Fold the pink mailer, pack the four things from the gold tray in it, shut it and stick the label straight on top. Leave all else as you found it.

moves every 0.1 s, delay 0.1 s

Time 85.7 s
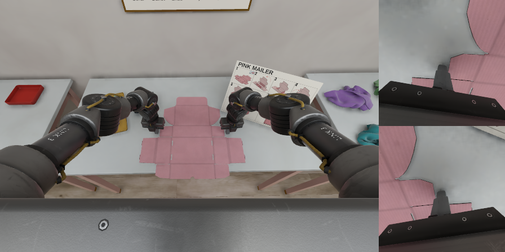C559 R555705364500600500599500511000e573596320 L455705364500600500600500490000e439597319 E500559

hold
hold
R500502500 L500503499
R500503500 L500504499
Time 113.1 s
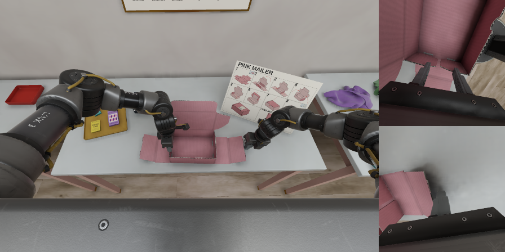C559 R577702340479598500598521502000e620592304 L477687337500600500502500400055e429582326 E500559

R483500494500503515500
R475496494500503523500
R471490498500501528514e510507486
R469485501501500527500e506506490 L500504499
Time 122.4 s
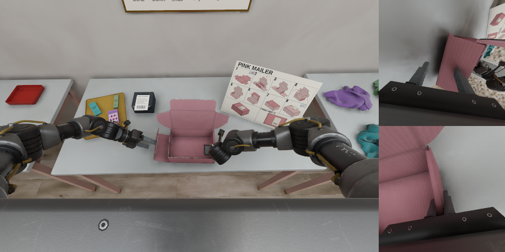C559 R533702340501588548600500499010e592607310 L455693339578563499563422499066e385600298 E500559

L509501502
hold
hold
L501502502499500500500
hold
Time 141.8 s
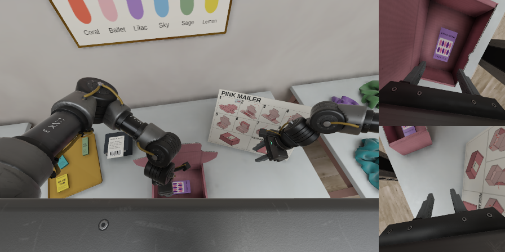C559 R572666315465594500499500600040e643570290 L472677286500600500523500403076e429587324 E500559

L418500487500483500500e409497482
L419500488500483500500e401494469
L422502491500480500500e395488456
L423503496500475500500
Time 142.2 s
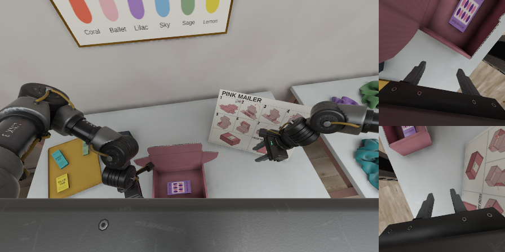C559 R573665315465594500499500600040e644570290 L446677282500600500542500409076e404586318 E500559

L424505502500469500500
L424507507500465500500
L425508510500463500500
L426508512500462500500e451470439
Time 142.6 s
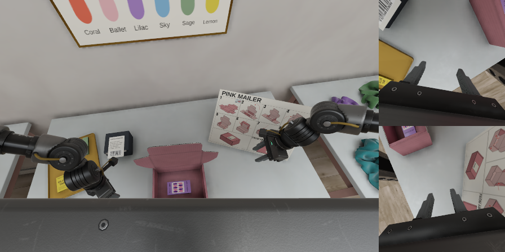C559 R573665316466594500499500600040e645570290 L418680283500600500574500433076e367578294 E500559

L428508513500462500500
L428508514500462500500
L426509513500462500500
L425509512500462501500
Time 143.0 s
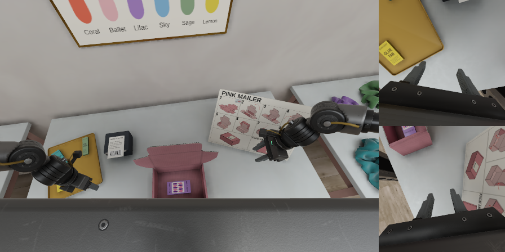C559 R572665315465594500499500600040e644570290 L387683288500600499599499483076e349566268 E500559

L426509512501462501500
L427508513501462501500e495494487
L433507512500466500500e497495492
L445506510500472500500e500499500
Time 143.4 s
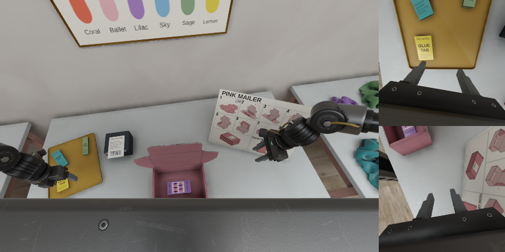C559 R573665316466594500499500600040e644570290 L362686292500600500596500526076e347564262 E500559

L464504506500481500500e500502499
L482502503e500501499
L495500501500497501500e500501500
L500499500
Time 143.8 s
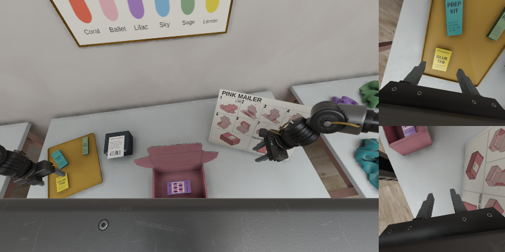C559 R573665315466594500499500600040e644570290 L350687293501600500588500547076e347564262 E500559

hold
L501503500500500500492
L502519500500499500500
L503536500500498500500
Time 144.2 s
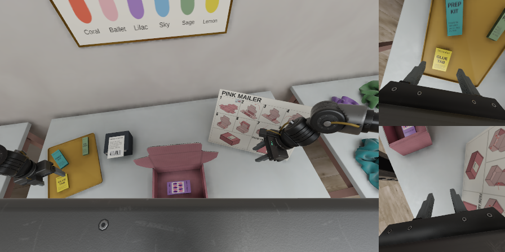C559 R572665316465594500499500600040e644570290 L350689294500600500588500548074e347565263 E500559

L503540499
L501532500
L500521500
L500513500
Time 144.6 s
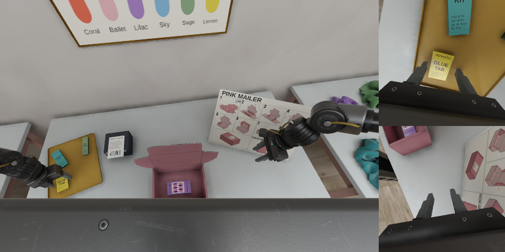C559 R573665315466594500499500600040e644570290 L351702293500600499587500549068e352575268 E500559

L500507500
hold
hold
L500499500500500500477
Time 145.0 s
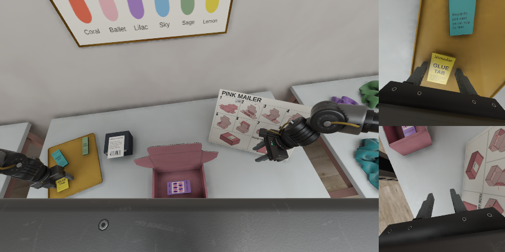C559 R573665316466594500499500600040e644570290 L350704294500600499587500549068e353577269 E500559

hold
hold
hold
hold
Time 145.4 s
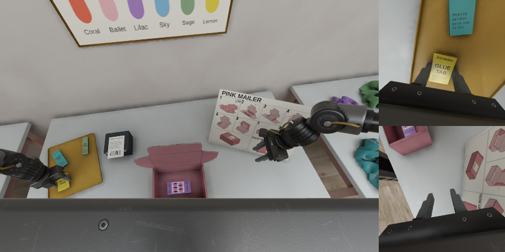C559 R573665315466594500499500600040e644570290 L351704294500600499587500549049e353577269 E500559

hold
L500500500500500500496
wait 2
L500488500
L500475500
L501458500e485466483
L504450499e485464480
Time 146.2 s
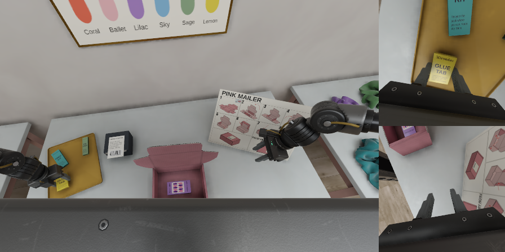C559 R573665315466594500499500600040e644570290 L351698294500600500587500549049e350570266 E500559

L513448498500505500500
L526455496500512500500
L542471493500522500500
L554484491500530499500
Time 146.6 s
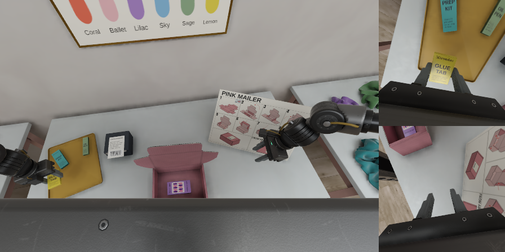C559 R573666316466594500499500600040e644570290 L355682293499600500590500543049e346561259 E500559

L563494489499535499500
L566498489499536500500e507510522
L568500489500536500500e511513531
L567500488500535500500
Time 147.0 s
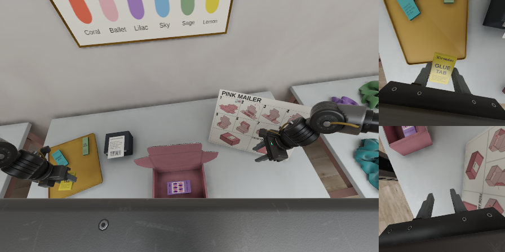C559 R573665316466594500499500600040e644570290 L377678289500600500600500503049e347562261 E500559

L567499488499535499500
L567499487499535499500
L567499489500535499500e534526553
L567499489500535500500
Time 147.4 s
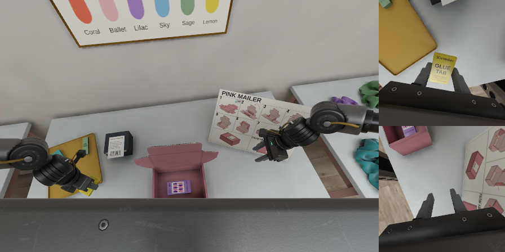C559 R573665316466594500499500600040e644570290 L402678285500600500591500458049e353569276 E500559

L567499490500535500500
L567500491500534500500
L568501494499531500500
L568501498499526500500e592523558
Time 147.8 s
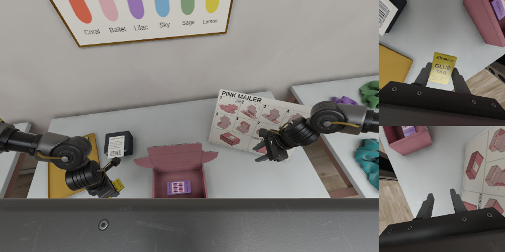C559 R573665315466594500499500600040e644570290 L427677282500600500563500422049e372580299 E500559

L568502504500520500500e595516549
L568503508500516500500
L568503510500515500500
L569503511500514500500
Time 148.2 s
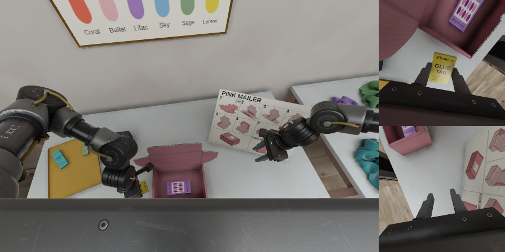C559 R572665315466594500499500600040e644570290 L453678282500600500537500407049e406588318 E500559

L568503511500514500500
L567503510500514500500
L556503509501512500500e556499502
L544502506501509499500e542498500
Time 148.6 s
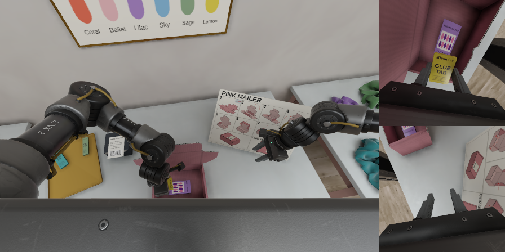C559 R572665315466594500499500600040e644570290 L478679287500600499519499402049e434589323 E500559

L525501504500505499500
hold
hold
L499500500
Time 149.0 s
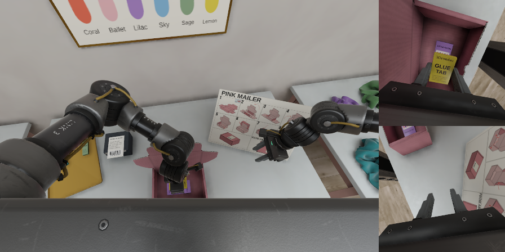C559 R572665315465594500499500600040e644570290 L490680289500600499511499401049e444589323 E500559

hold
L500510500
L500526500
L499541500
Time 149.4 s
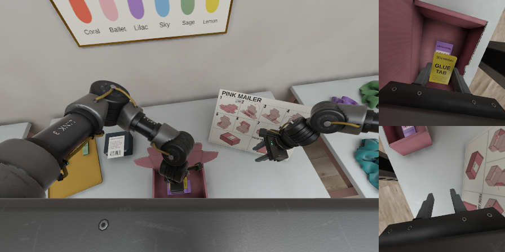C559 R572665315465594500499500600040e644570290 L490681289500600499511499401049e444589323 E500559

L498547500501501500500
L498542501
L499531500e499515489
L500517500500500499515
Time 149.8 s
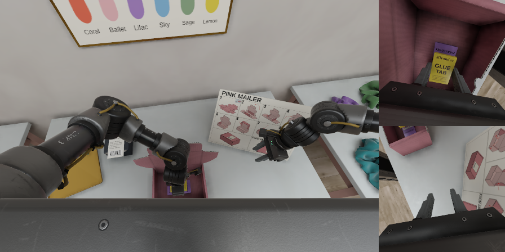C559 R573665315466594500499500600040e644570290 L490698289500600500510500401049e443601316 E500559

L501507499500500499510
L500502500500500500500
hold
L500484500
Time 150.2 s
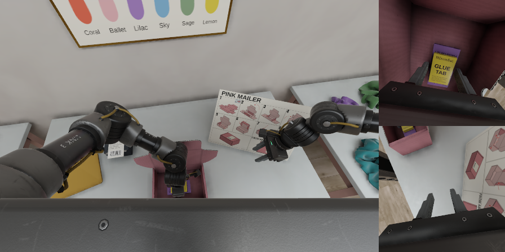C559 R572666316465594500499500600040e644570290 L490702289500600500510500401059e442602316 E500559

L500457500
L493439499500501500507e497465523
L477440497500502500500e488463522
L456456494500503500500e469471516
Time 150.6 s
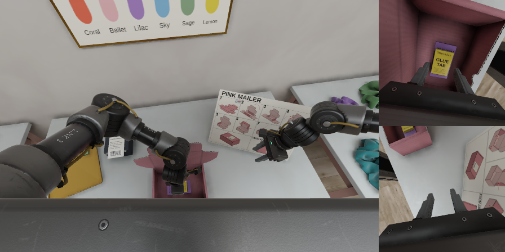C559 R572666315465594500499500600040e644570290 L488686289500600500509500400065e441591322 E500559

L437477490500505500500e447484507
L424493488499507501500
L420499487499507501500
L420499490500507500500
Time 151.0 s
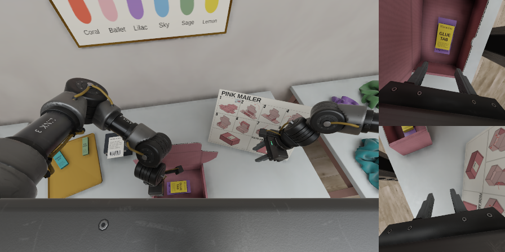C559 R572665315465594500499500600040e644570290 L469677286500600500504500400066e425587323 E500559

L421499494500507500500
L422500506500509500500e395477454
L426500521500512500500
L431501536500516500500
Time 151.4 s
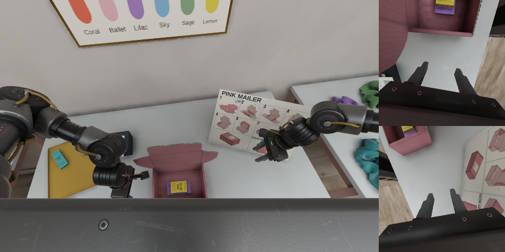C559 R572665315465594500499500600040e644570290 L440677283500600500494500400066e388583311 E500559

L435501546500517500500
L437503547500516500500
L434504543500515500500e468474469
L430506535500514500500
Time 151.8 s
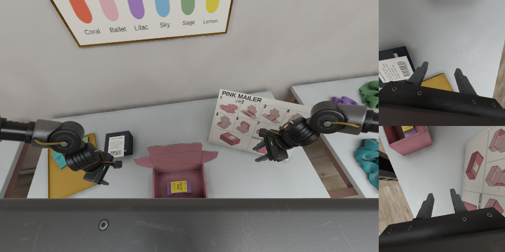C559 R573665316466594500499500600040e644570290 L414678299500600499474499403066e365571294 E500559

L426508529501514500500e477489468
L424509523501513500500
L424510520500513500500
L424509520500513500500
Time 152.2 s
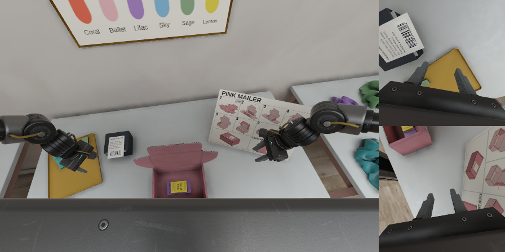C559 R573665316466594500499500600040e644570290 L384681311500600499456500410066e355565281 E500559

L424510520500513500500
L424510520501512500500
L424510520501512501500
L430509519501511501500
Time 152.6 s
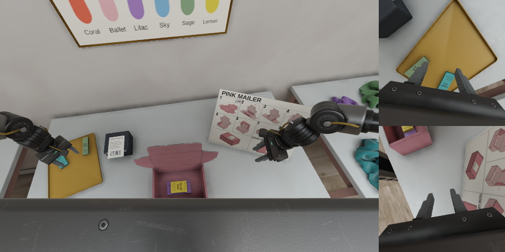C559 R572665315465594500499500600040e644570290 L355685318501600499442500419066e355567281 E500559

L442507516500510501500
L461505511500507501500
L481502506
L495501501
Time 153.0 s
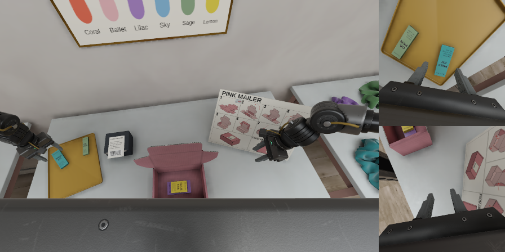C559 R573665315466594500499500600040e645570290 L336687323501600499433500426066e359572285 E500559

hold
hold
hold
hold
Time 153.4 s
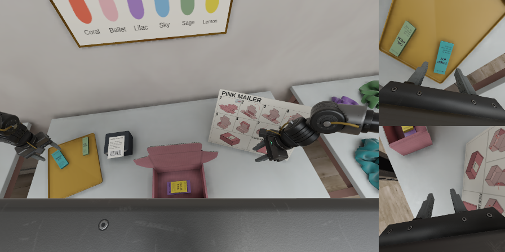C559 R572665316465594500499500600040e644570290 L334688323500600500433500426066e360573286 E500559

L500519499500501500492
L500536497500502500500
L501542497
L500532499
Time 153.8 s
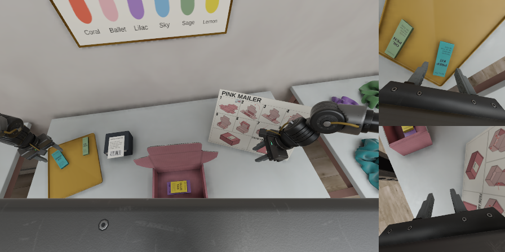C559 R572665316465594500499500600040e644570290 L334694323500600499432500427059e363579288 E500559

L500522500
L501514500
L501507500
hold
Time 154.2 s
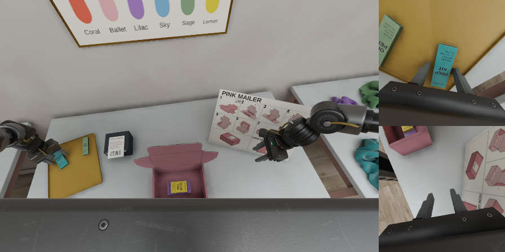C559 R573665315466594500499500600040e644570290 L334704322500600499431500427058e370590289 E500559

hold
L500500500500500500477
hold
hold
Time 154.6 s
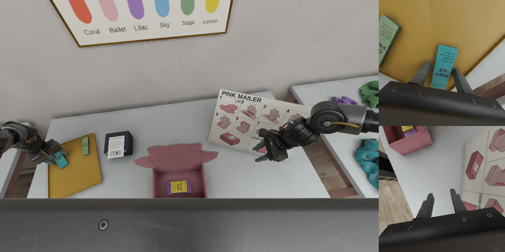C559 R573665315466594500499500600040e644570290 L335704323500600499431500427051e371591289 E500559

hold
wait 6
L499500499
hold
hold
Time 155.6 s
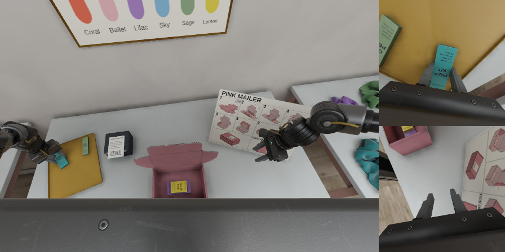C559 R573665315466594500499500600040e644570290 L335704323500600500431500427039e371591289 E500559

hold
L500487500
L500472500
L500454501
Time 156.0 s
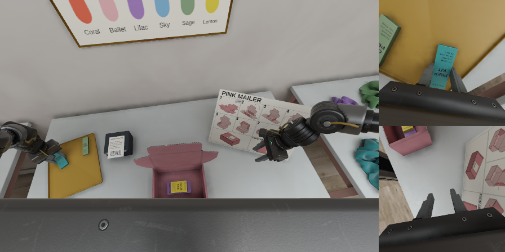C559 R573665315466594500499500600040e644570290 L335703322500600499431499427039e370590289 E500559

L506446498
L522445494500496499500
L542455489500493499500
L561472484499490499500
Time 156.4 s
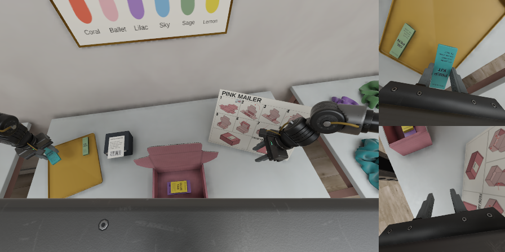C559 R573665315466594500499500600040e644570290 L337685322500600500432500426039e357570283 E500559

L572487482499489500500
L578497480499487500500e497496495
L579500480500487500500e502501504
L578500480500487499500
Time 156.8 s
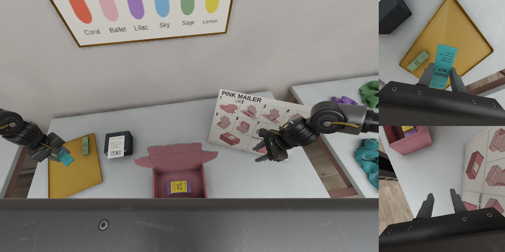C559 R573665316466594500499500600040e644570290 L362678316499600500443499418039e352563276 E500559

L577500480500487499500
L577500478500487499500
L576499476500487499500e520517528
L574499471499487499500e524518532
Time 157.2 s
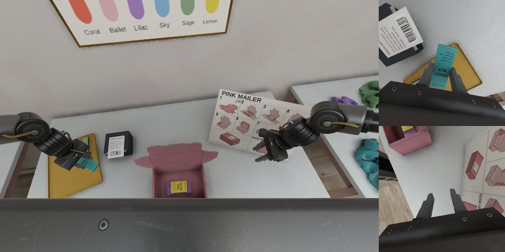C559 R573665316466594500499500600040e644570290 L391678309499600500458500409039e355566281 E500559

L570499465499486500500
L565499457499485500500
L564499452500484500500
L565500455500484500500e556536543
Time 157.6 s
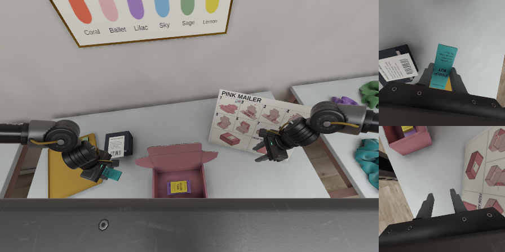C559 R572666315466594500499500600040e644570290 L418678296500600500475500403039e365575293 E500559

L568501465500485500500e577536551
L572502481499487500500e592531552
L574503495499490500500e597523544
L575503505499492500500e597511536
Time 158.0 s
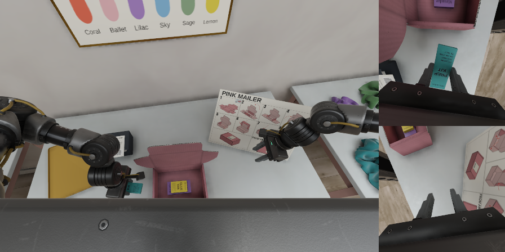C559 R573665315466594500499500600040e644570290 L446678283500600500496500400039e400590314 E500559

L573503509500493500500e593499530
L572504511500493500500e584496520
L570504511500493500500
L561503509500494500500e560498503
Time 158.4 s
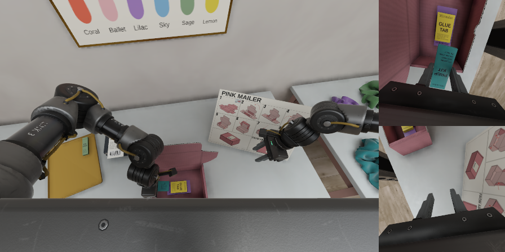C559 R572665315466594500499500600040e644570290 L470679286500600500504500400039e425590322 E500559

L548502507500495500500e550492503
L527500505e531490503
L510500502e513494502
hold
